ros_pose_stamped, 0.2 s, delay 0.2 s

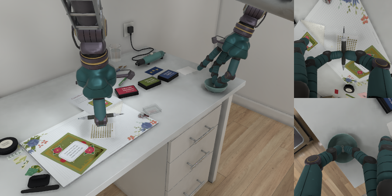R 704 -561 809, 19 29 -94, 82 -57 -1, 4, tips 0 -18 231, 37 135 229, 0 14 234, -37 142 224. L 837 22 833, 14 -10 -98, -81 56 -18, 5, tips 0 20 208, 37 -125 233, 0 -14 211, -37 -124 232. Camera 176 467 1391, 59 -61 -52, -72 -70 0
right_pose: {position: {x: 0.7037, y: -0.5612, z: 0.8086}, orientation: {x: -0.872, y: -0.457, z: -0.153, w: 0.084}}
right_gripper: {position: 0.0038}
right_thumb: {thumb_x: 0.0000, thumb_y: -0.0179, thumb_z: 0.2310}
right_index: {index_x: 0.0368, index_y: 0.1350, index_z: 0.2287}
right_middle: {middle_x: 0.0000, middle_y: 0.0141, middle_z: 0.2341}
right_ring: {ring_x: -0.0368, ring_y: 0.1421, ring_z: 0.2242}
left_pose: {position: {x: 0.8365, y: 0.0216, z: 0.8327}, orientation: {x: -0.460, y: 0.883, z: -0.079, w: 0.040}}
left_gripper: {position: 0.0052}
left_thumb: {thumb_x: 0.0000, thumb_y: 0.0197, thumb_z: 0.2080}
left_index: {index_x: 0.0368, index_y: -0.1246, index_z: 0.2326}
left_middle: {middle_x: 0.0000, middle_y: -0.0138, middle_z: 0.2110}
left_ring: {ring_x: -0.0368, ring_y: -0.1244, ring_z: 0.2321}

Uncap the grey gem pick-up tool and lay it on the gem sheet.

right_pose: {position: {x: 0.7044, y: -0.5600, z: 0.8061}, orientation: {x: -0.872, y: -0.457, z: -0.155, w: 0.081}}
right_gripper: {position: 0.0079}
right_thumb: {thumb_x: 0.0000, thumb_y: -0.0208, thumb_z: 0.2312}
right_index: {index_x: 0.0369, index_y: 0.1360, index_z: 0.2287}
right_middle: {middle_x: 0.0000, middle_y: 0.0166, middle_z: 0.2347}
right_ring: {ring_x: -0.0369, ring_y: 0.1428, ring_z: 0.2238}
left_pose: {position: {x: 0.8362, y: 0.0221, z: 0.8329}, orientation: {x: -0.461, y: 0.883, z: -0.079, w: 0.040}}
left_gripper: {position: 0.0000}
left_thumb: {thumb_x: 0.0000, thumb_y: 0.0100, thumb_z: 0.2020}
left_index: {index_x: 0.0369, index_y: -0.1246, index_z: 0.2326}
left_middle: {middle_x: 0.0000, middle_y: -0.0014, middle_z: 0.2044}
left_ring: {ring_x: -0.0369, ring_y: -0.1245, ring_z: 0.2320}
